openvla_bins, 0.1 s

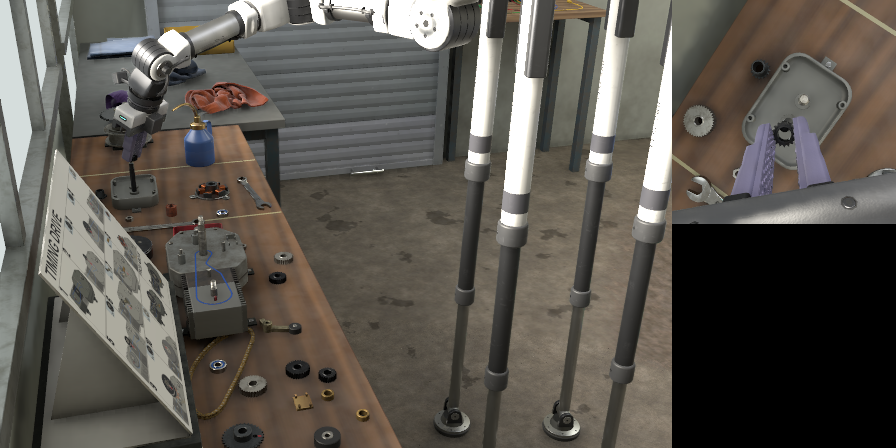R -427 -149 1643, -34 75 57, 47 -39 79, 17. Base. Camera 690, 0 -90 -43

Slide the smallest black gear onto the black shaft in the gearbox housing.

128 129 128 128 128 128 0 128 128 128
